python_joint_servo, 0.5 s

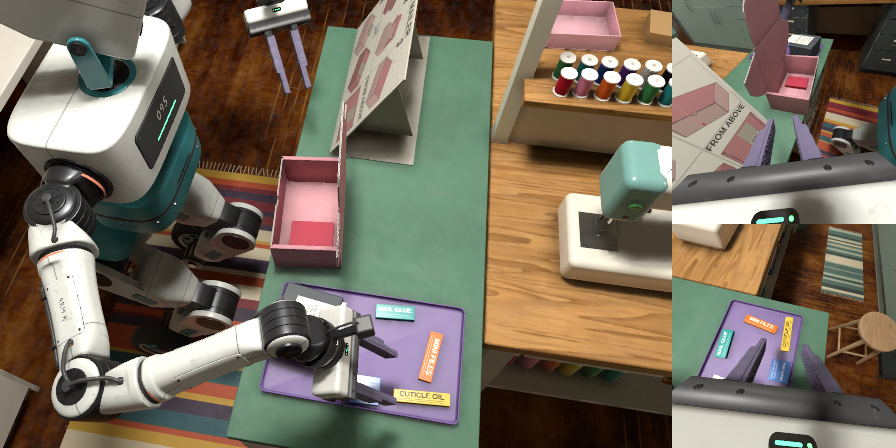R joints 87 61 -69 87 -104 75 20, 629 -380 111, 56 6 -82, 11 -99 0, 65. L joints 99 93 -75 139 -61 57 -14, 357 178 162, 38 -67 -64, -87 -50 0, 34. Torso joints 211. Base. Camera 608 -613 1016, -11 48 -87, 98 18 -2
right.servo_j([1.515, 1.063, -1.210, 1.525, -1.811, 1.308, 0.341])
right.gripper.move(0.065)
left.servo_j([1.728, 1.615, -1.317, 2.419, -1.070, 0.990, -0.239])
left.gripper.move(0.034)
torso.move(0.211)
base.move(0.000, 0.000, 0.000)

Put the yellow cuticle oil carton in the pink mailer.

right.servo_j([1.491, 0.863, -1.238, 1.188, -1.863, 1.157, 0.225])
left.servo_j([1.728, 1.617, -1.318, 2.420, -1.069, 0.989, -0.241])
